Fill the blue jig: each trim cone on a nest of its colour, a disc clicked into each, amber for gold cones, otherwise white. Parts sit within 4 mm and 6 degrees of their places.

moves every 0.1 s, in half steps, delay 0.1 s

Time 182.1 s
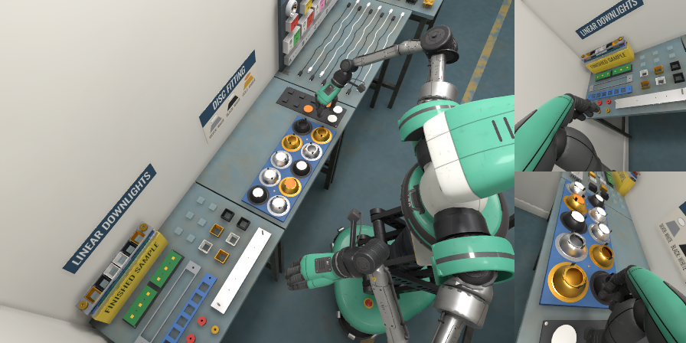C560 R554809501500600501416500445029t515517624i515578625m507544574r490540566l478539560e634714489 L523732309499600501600501499096t515512623i521394624m504394625r487393622l472396602e578733246

R572522572500508500500e540534493
R562540560500506498500e530548495
R537550535e510544500
R514550512e494532504
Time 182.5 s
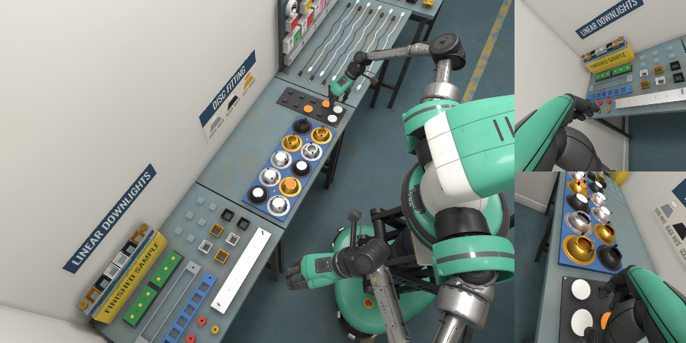C560 R568814515500600500414500450029t515517624i515578625m507544574r490540566l478539560e642720487 L523732309499600501600501499096t515512623i521394624m504394625r487393622l472396602e579733246

R500532500
hold
hold
R500498500
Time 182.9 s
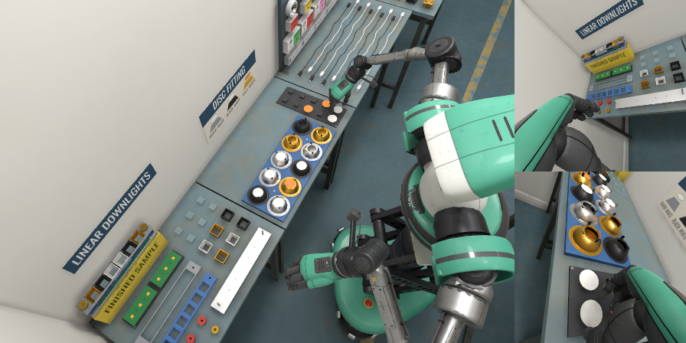C560 R568820515500600500414501449029t515517624i515578625m507544574r490540566l478539560e641725488 L522732309499600501600501499096t515512623i521394624m504394625r487393622l472396602e578733246

R500500500
R498510500498504504500
R498518500
R498520500498504504500e500516500
